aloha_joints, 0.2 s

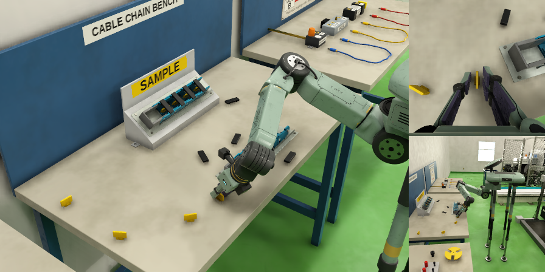R joints -15 114 -96 110 -96 99 129, 520 424 34, 57 -6 -82, -11 -99 0, 24. Torso joints 602. Base. Camera -205 1179 930, 60 -57 -56, -69 -72 0
[-0.262, 1.994, -1.672, 1.919, -1.679, 1.723, 2.245, 0.20, 0.602, 0.000, 0.000, 0.000]

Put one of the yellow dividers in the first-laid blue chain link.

[-0.262, 1.994, -1.671, 1.919, -1.679, 1.724, 2.245, 0.00, 0.602, 0.000, 0.000, 0.000]
